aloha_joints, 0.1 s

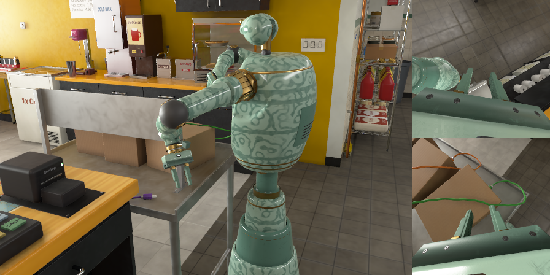R joints 104 12 -105 122 115 -124 3, 377 -63 287, 49 -28 -83, -50 -87 0, 38. L joints 59 84 -96 129 112 -115 59, 155 419 131, -48 26 -84, 48 88 -1, 38. Torso joints 492. Base. Camera -633 1412 750, 53 -78 -33, -83 -56 -2
[1.036, 1.470, -1.678, 2.258, 1.954, -2.010, 1.028, 0.34, 1.815, 0.204, -1.828, 2.138, 1.999, -2.156, 0.057, 0.34, 0.492, 0.000, 0.000, 0.000]

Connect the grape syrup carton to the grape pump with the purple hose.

[1.058, 1.396, -1.648, 2.132, 2.036, -1.994, 1.066, 0.34, 1.815, 0.203, -1.828, 2.138, 1.999, -2.156, 0.057, 0.34, 0.492, 0.000, 0.000, 0.000]
